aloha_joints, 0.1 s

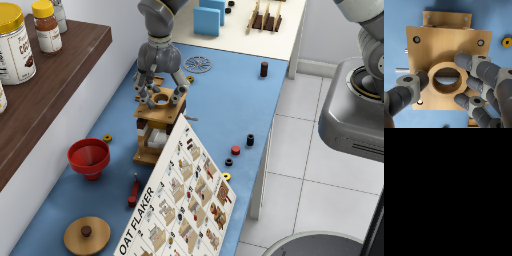R joints -18 34 -13 105 0 46 -20, 600 77 188, 3 1 -100, 99 10 3, 50, tips 0 -38 176, 30 17 179, 0 35 178, -30 20 178. Torso joints 908. Base. Camera 89 1090 1098, 28 -68 -67, -93 -38 -1
[-0.319, 0.596, -0.228, 1.837, 0.002, 0.810, -0.345, 0.33, 0.000, -0.038, 0.176, 0.030, 0.017, 0.179, 0.000, 0.035, 0.178, -0.030, 0.020, 0.178, 0.908, 0.000, 0.000, 0.000]

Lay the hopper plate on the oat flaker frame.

[-0.314, 0.612, -0.223, 1.838, 0.012, 0.789, -0.342, 0.23, 0.000, -0.012, 0.168, 0.030, 0.002, 0.173, 0.000, 0.023, 0.175, -0.030, 0.009, 0.174, 0.908, 0.000, 0.000, 0.000]
